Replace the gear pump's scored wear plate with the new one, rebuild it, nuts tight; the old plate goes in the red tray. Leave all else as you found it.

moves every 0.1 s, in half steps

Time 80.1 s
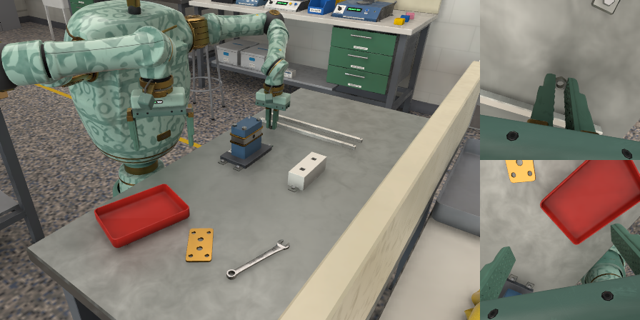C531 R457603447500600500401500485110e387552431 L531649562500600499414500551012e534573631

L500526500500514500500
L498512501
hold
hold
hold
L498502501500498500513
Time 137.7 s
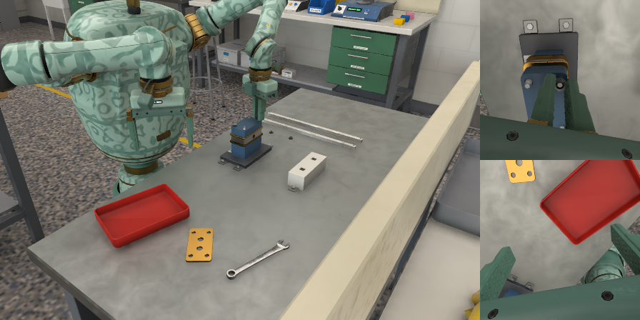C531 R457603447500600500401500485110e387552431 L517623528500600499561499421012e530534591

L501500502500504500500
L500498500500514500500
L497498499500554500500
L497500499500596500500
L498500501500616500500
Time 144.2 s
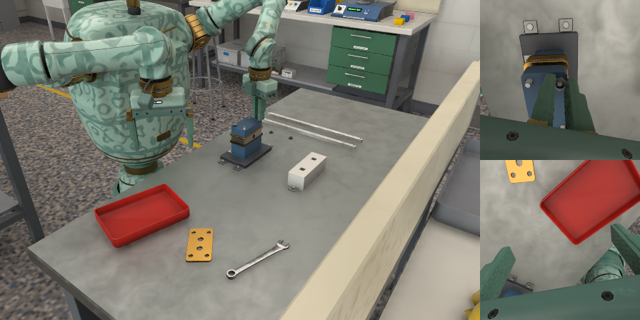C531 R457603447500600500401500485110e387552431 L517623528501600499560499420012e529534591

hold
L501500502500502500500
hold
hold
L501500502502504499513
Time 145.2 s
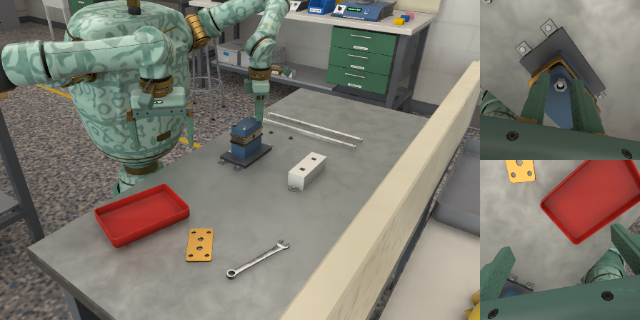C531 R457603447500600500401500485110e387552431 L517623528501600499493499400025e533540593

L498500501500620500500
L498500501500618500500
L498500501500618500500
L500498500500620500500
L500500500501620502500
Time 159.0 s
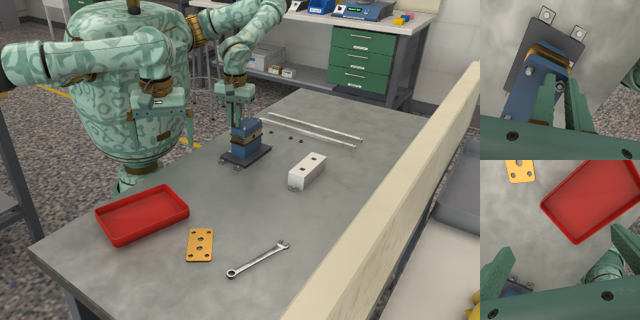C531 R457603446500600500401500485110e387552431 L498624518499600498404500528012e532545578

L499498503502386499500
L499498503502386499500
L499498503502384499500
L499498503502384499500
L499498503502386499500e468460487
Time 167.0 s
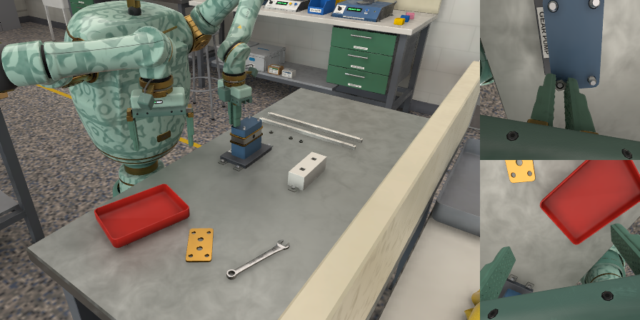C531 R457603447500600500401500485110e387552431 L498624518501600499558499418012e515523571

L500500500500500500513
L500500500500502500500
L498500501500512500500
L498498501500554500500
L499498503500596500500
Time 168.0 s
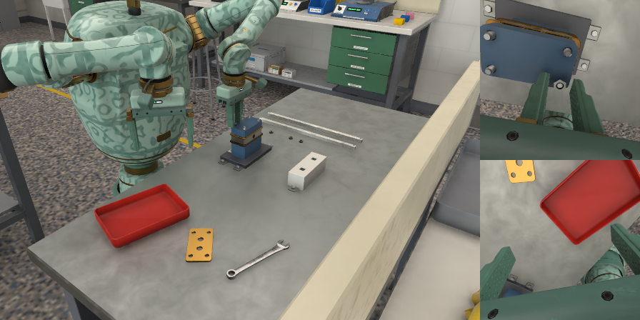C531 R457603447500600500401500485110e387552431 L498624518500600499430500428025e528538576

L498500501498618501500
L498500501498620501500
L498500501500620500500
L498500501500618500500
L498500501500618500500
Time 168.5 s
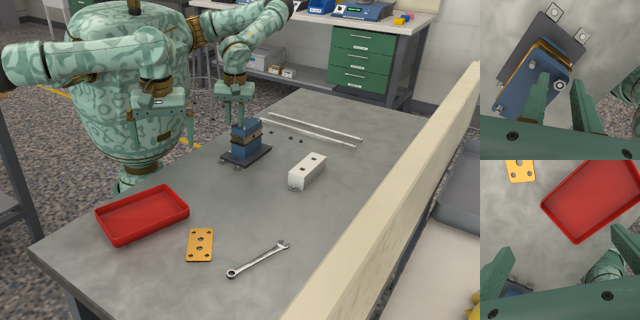C531 R457603447500600500401500485110e387552431 L498624518500600499405500531025e534550579

L498500501500620500500
L500498500500620500500
L500498500500620500500
L498500501500620500500
L498500501500618500500
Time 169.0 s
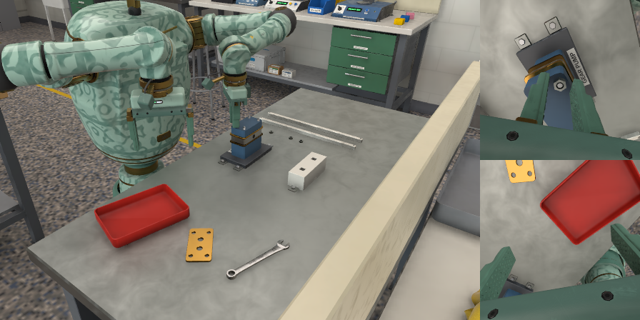C531 R457603447500600500401500485110e387552431 L498624518500600500487500599025e537561579

L501500502500618500500
L501500502498620501500
L498500501498620501500
L498500501500618500500
L498500501500618500500
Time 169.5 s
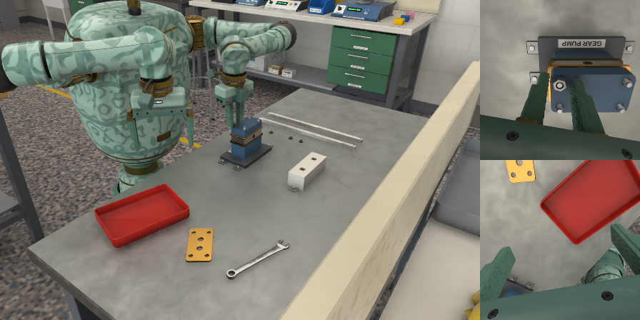C531 R457603447500600500401500485110e387552431 L498624518500600501583499555025e538572579

L500500500500620500500
L500500500500620500500
L500500500500620500500e494548497
L498500501498618501500
L498500501498618501500
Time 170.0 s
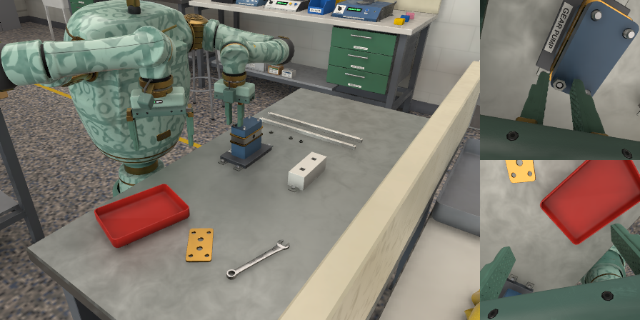C531 R457603447500600500401500485110e387552431 L498624518501600499586499449025e537584578

L498500501500610500475
L500498500500570500500
L500498500500526500500
hold
L500498500500490500500
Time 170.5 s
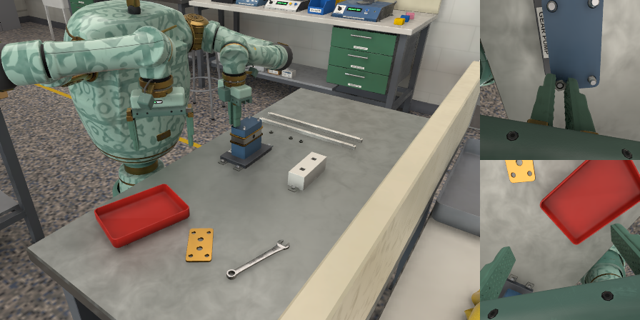C531 R457603447500600500401500485110e387552431 L498624518501600499558499418012e536589577

L500498500500448500500e504486500
L500498500500404500500
L499498503502384499500
L499498503501382497500
L500498500501380497500e505458504
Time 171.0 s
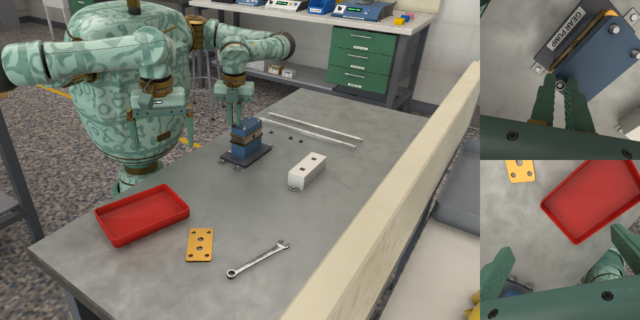C531 R457603447500600500401500485110e387552431 L498624518501600500600499496012e537581578

L500498500500380500500
L500498500500380500500
L498498501502380499500
L498498501502380499500
L498498501500382500500
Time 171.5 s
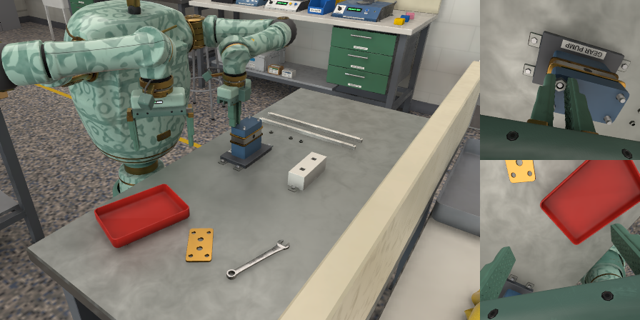C531 R457603447500600500401500485110e387552431 L498624518500600500546500589012e538569579

L498498501500382500500
L498498501502380499500
L498498501502380499500
L498498501500380500500
L498498501500380500500
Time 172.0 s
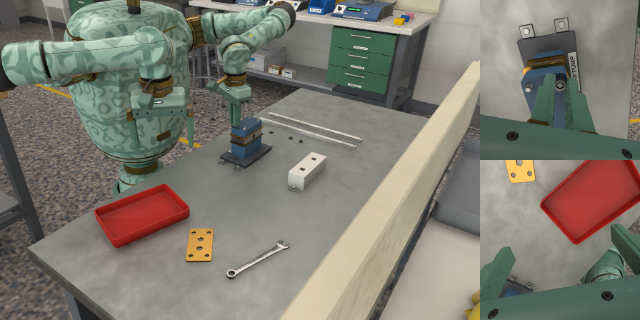C531 R457603447500600500401500485110e387552431 L498624518500600499440500580012e536557579

L498498501502382499500
L498498501502382499500e487466498
L498498501500380500500
L498498501500380500500
L498498501500380500500
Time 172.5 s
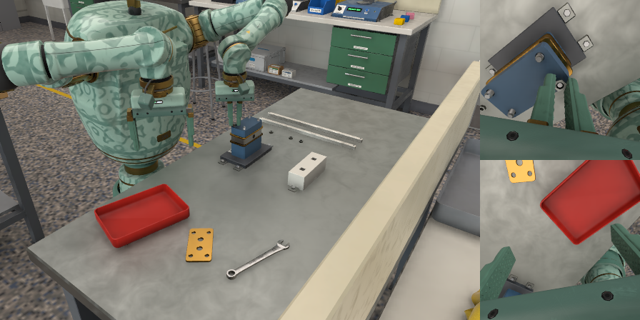C531 R457603447500600500401500485110e387552431 L498623518500600499402500481012e533547578

L498498501500380500500
L498498501500380500500
L498498501500382500500
L498498501502382499500
L498498501502380499500
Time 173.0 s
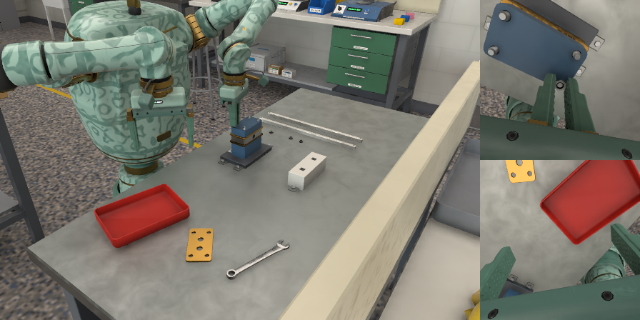C531 R457603447500600500401500485110e387552431 L498623518501600499474499403012e526534576

L498498501500380500500
L498498501500380500500
L500498500500388500500
L500498500499430498500
hold
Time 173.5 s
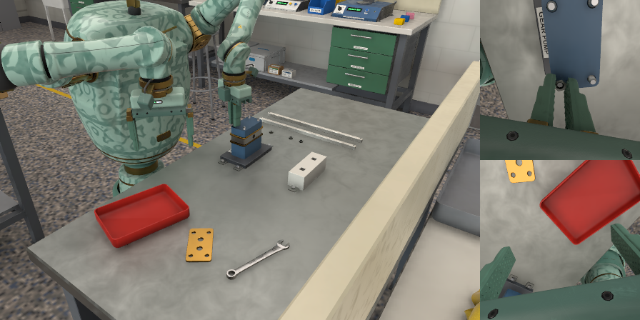C531 R457603447500600500401500485110e387552431 L498623518501600499558499418012e516523572

hold
hold
L500498500500502500513
L500498500500512500500
L499498503500554500500
L499500503500596500500
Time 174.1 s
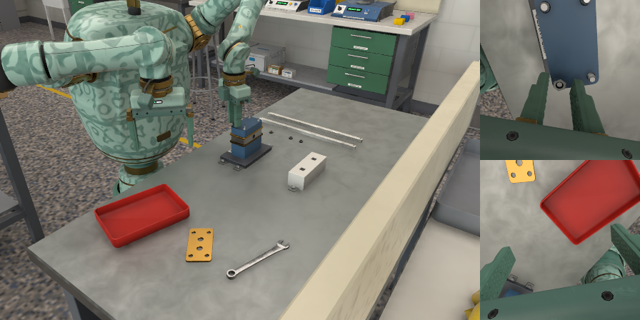C531 R457603447500600500401500485110e387552431 L498623518501600499542499409025e518525573

L500500500500614500500
L500500500500618500500
L498500501500620500500
L498500501500620500500
L500500500500620500500
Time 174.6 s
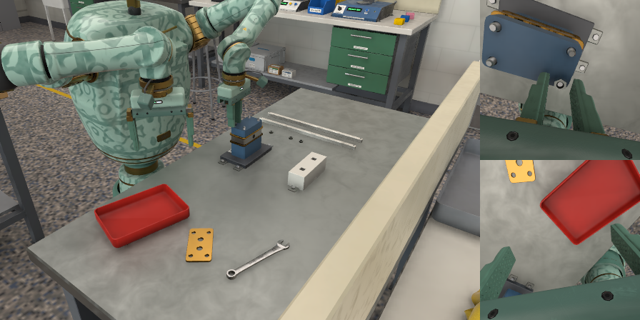C531 R457603447500600500401500485110e387552431 L498623518501600499438499421025e528538577

L500500500500618500500
L498500501500618500500
L498500501500618500500
L498500501500620500500
L500500500500620500500
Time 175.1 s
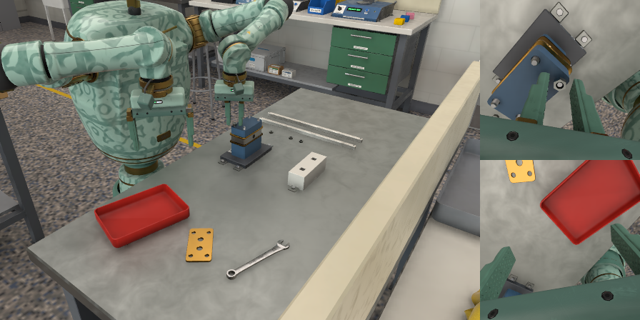C531 R457603447500600500401500485110e387552431 L498623518500600499402500521025e534550579

L500498500500618500500
L498498501500618500500
L498500501500620500500
L499500503500620500500
L499500503500620500500
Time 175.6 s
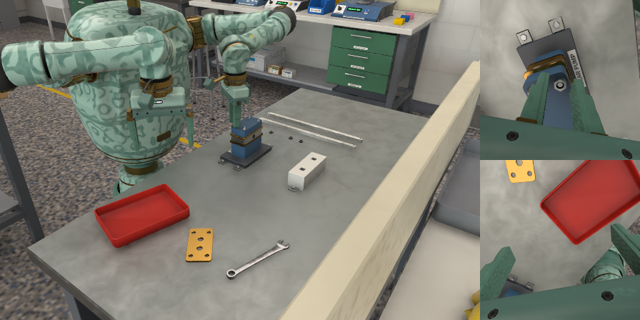C531 R457603447500600500401500485110e387552431 L498623518500600500476500597025e537562579

L500500500500620500500
L500500500500618500500
L498500501500618500500
L498500501500620500500
L498500501500620500500
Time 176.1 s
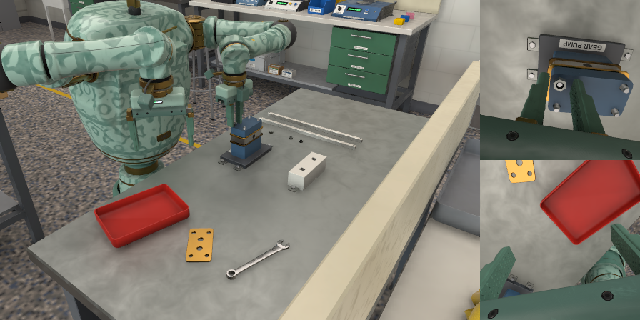C531 R457603447500600500401500485110e387552431 L498623518501600501577499564025e538572578

L500500500498620501500
L500500500498620501500
L499500503500618500500e494546497
L499498503500618500500
L500498500500620500500
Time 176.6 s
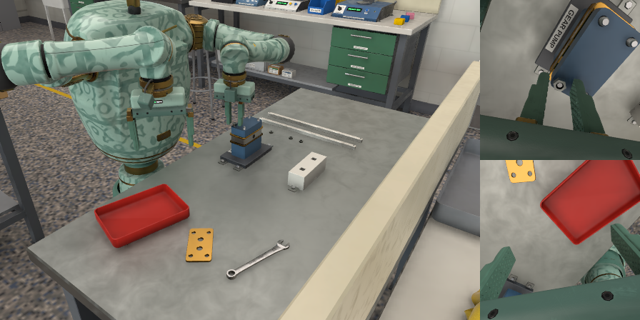C531 R457603447500600500401500485110e387552431 L498623518501600500591499459025e537584578

L500500500500612500475
L500500500500568500500
L498500501500524500500
hold
L498500501500492500500
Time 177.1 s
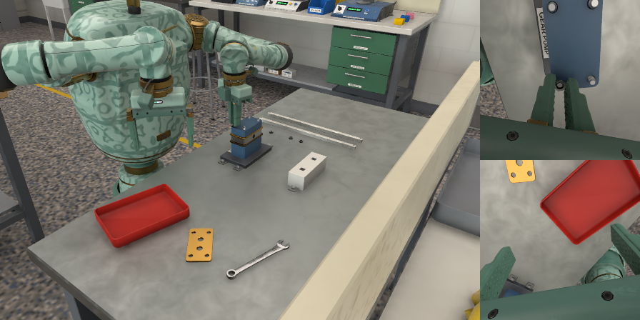C531 R457603447500600500401500485110e387552431 L498623518501600499557499418012e536589577

L498500501500450500500e503490501
L498500501500404500500
L498500501500384500500
L498500501502380499500
L500500500502380499500
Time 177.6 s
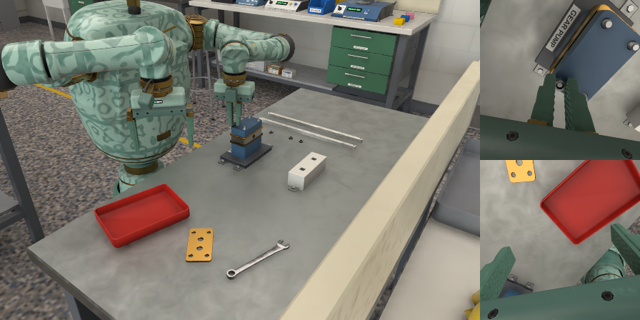C531 R457603447500600500401500485110e387552431 L498623519501600500599499485012e537581578

L500500500500380500500e504460503
L500500500499380498500
L500500500502382499500
L500500500502382499500
L500500500501380497500
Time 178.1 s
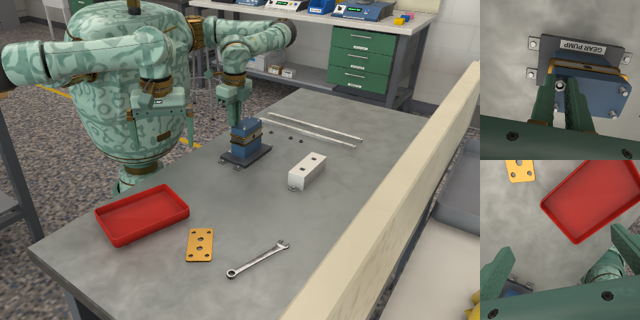C531 R457603447500600500401500485110e387552431 L498623518500600500557500582012e538569579

L500500500499380498500
L500500500500380500500
L500500500500380500500e493464499
L500500500502382499500
L500500500502380499500
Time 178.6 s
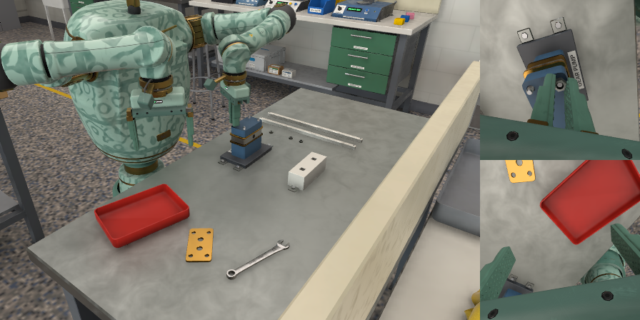C531 R457603447500600500401500485110e387552431 L498623518500600499450500587012e536558579

L501500502502380499500
L501500502500380500500
L499500503500382500500
L499500503502382499500
L499500503502380499500
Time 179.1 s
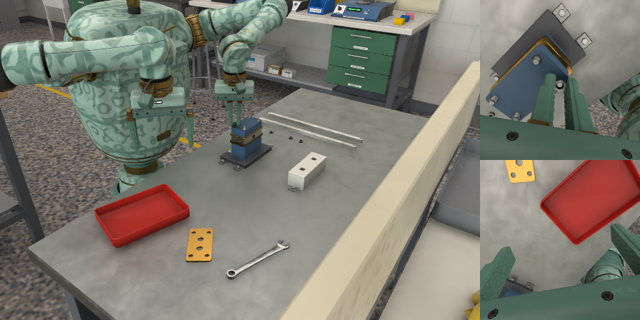C531 R457603447500600500401500485110e387552431 L498623518500600499400500493012e532546578

L499500503500380500500
L499500503500380500500
L499500503500380500500
L498500501502380499500
L498500501503382501500
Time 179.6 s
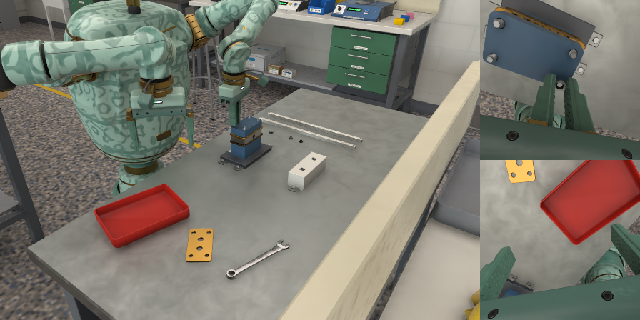C531 R457603447500600500401500485110e387552431 L498623518501600499464499407012e525533576

L498498501500382500500
L498498501499380498500
L498498501500388500500
L498498501500430500500
hold
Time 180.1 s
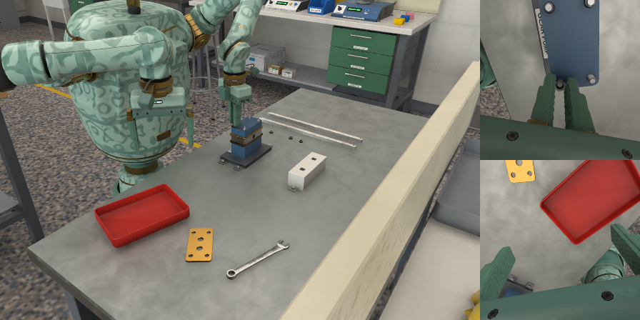C531 R457603447500600500401500485110e387552431 L498623518501600499556499417012e515523572

hold
L498498501500500500500
hold
L498498501500500500513
L498500501500504500500
L500500500500512500500
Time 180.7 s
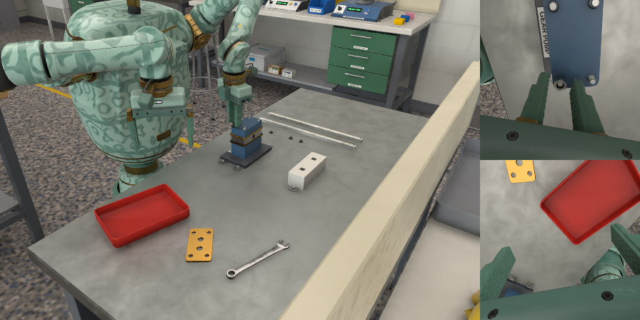C531 R457603447500600500401500485110e387552431 L498623518501600499557499418025e515523572

L500500500500552500500
L500500500500596500500
L499500503500616500500
L501500502500618500500
L500498500500618500500
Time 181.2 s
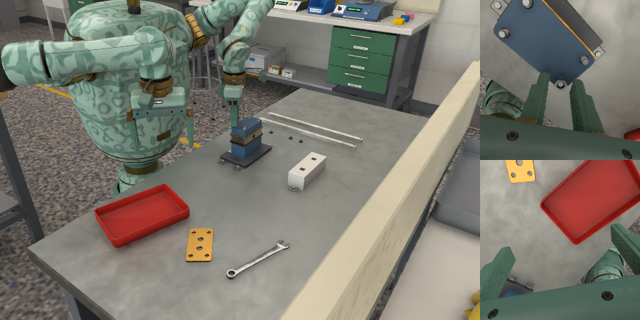C531 R457603447500600500401500485110e387552431 L498623518501600499479499402025e524532575

L497498499500618500500
L498500501500620500500
L498500501501620502500
L500500500501618502500
L500500500500618500500
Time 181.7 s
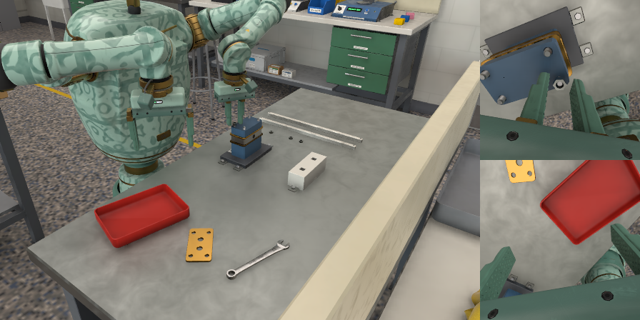C531 R457603447500600500401500485110e387552431 L498623518500600499403500476025e532545578

L498500501498620501500
L498500501500620500500
L498500501500618500500
L498500501500618500500
L501500502500620500500
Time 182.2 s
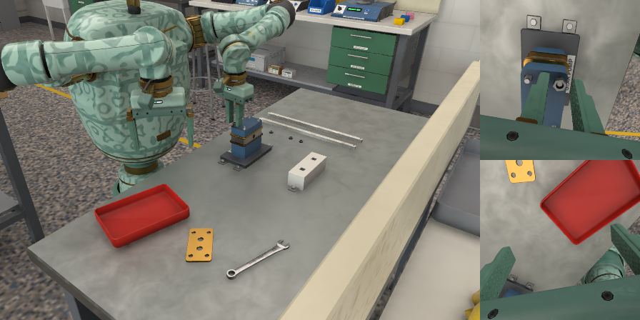C531 R457603447500600500401500485110e387552431 L498623518500600500436500577025e536557579

L501500502500620500500
L498500501500620500500
L498500501500618500500
L498500501498618501500
L500500500498620501500
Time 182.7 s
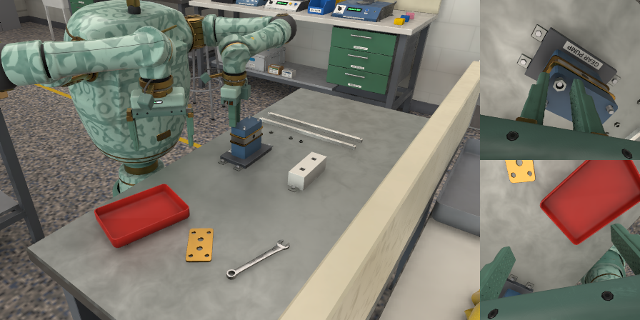C531 R457603447500600500401500485110e387552431 L498623518500600500541500591025e538568579

L501500502500620500500
L500498500500618500500
L498498501500618500500e499546494
L498500501500620500500
L500500500500620500500
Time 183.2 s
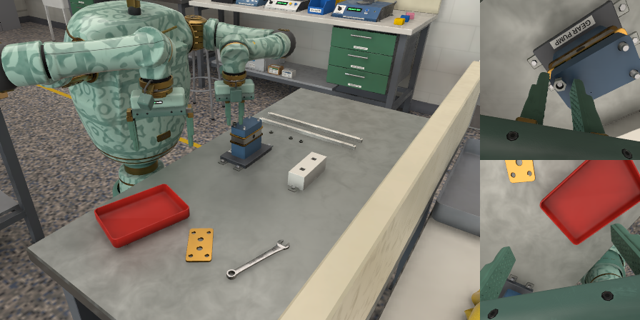C531 R457603447500600500401500485110e387552431 L498623518501600500600499502025e538579578

L500498500500620500500
L498500501500618500500
L498500501500610500475e490546494
L500500500500570500500
hold
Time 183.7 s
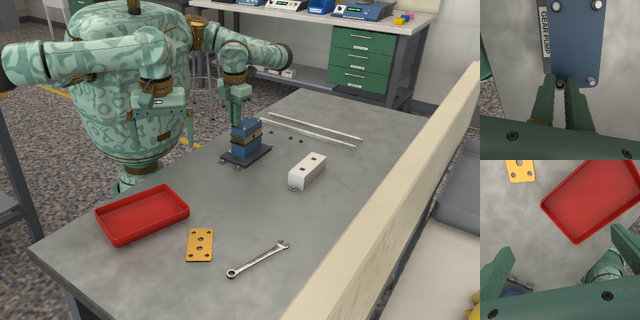C531 R457603447500600500401500485110e387552431 L498623518501600500558499419013e536590577

hold
L498500501500492500500
L498500501500450500500
L498500501500404500500
L498500501500384500500
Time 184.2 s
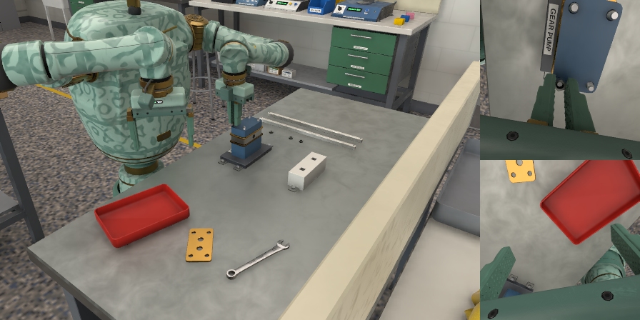C531 R457603447500600500401500485110e387552431 L498623518501600500583499444012e537586577

L500500500500380500500
L500500500502380499500e505460504
L500500500502380499500
L500500500499380498500
L500500500499380498500
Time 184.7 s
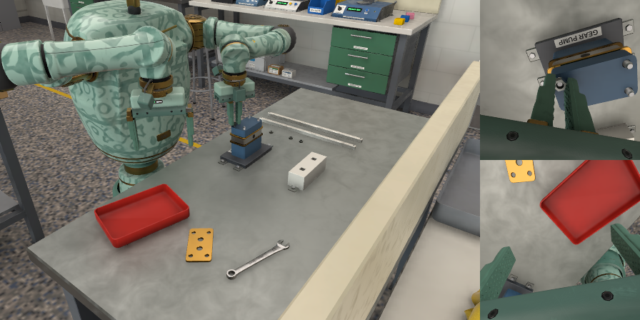C531 R457603447500600500401500485110e387552431 L498623518500600500586500550012e538574579

L500500500502382499500
L500500500502382499500
L500500500500380500500
L500500500500380500500
L500500500502380499500
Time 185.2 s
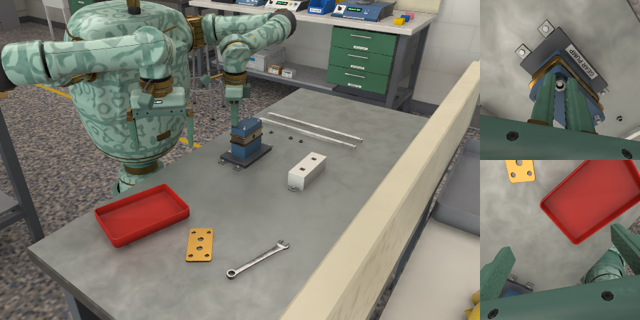C531 R457603447500600500401500485110e387552431 L498623518499600500492500600012e537562579

L500500500502380499500
L500500500502382499500e493466499
L500500500502382499500
L500500500502380499500
L498500501500380500500
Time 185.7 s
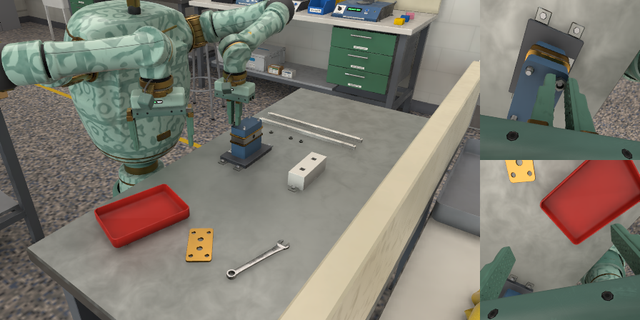C531 R457603447500600500401500485110e387552431 L498623518500600500407500537012e534551579

L498500501500380500500
L498500501502380499500
L498500501502380499500
L498500501500382500500
L498498501500382500500
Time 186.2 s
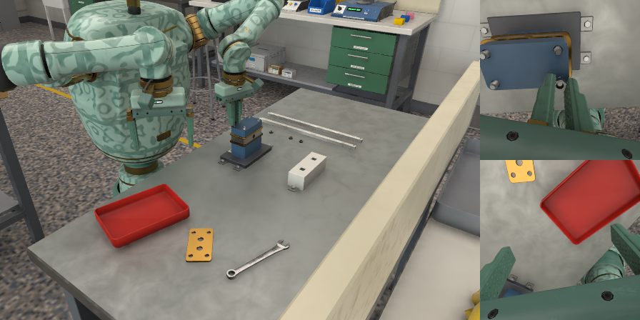C531 R457603447500600500401500485110e387552431 L498623518500600499427500432012e529539577

L498496501500380500500
L498494501500380500500
L498492501500380500500
L498492501501380497500
L498490501501390497500
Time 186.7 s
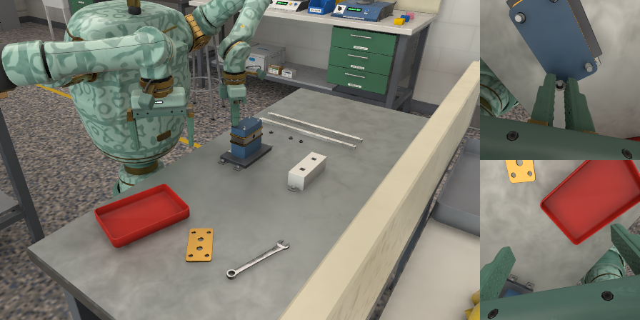C531 R457603447500600500401500485110e387552431 L498623518501600499530499405012e519526573

L498490501500430500500
hold
L501500502500496500500
hold
hold
